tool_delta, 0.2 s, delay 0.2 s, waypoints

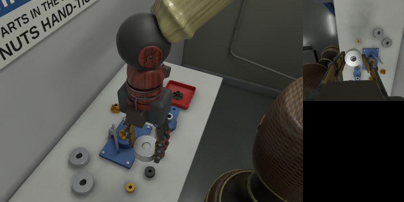R -12 474 299, 0 100 -1, -91 0 42, 58. Camera 670, 0 73 68, 100 0 0

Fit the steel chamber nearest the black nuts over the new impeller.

R428589494500499500495
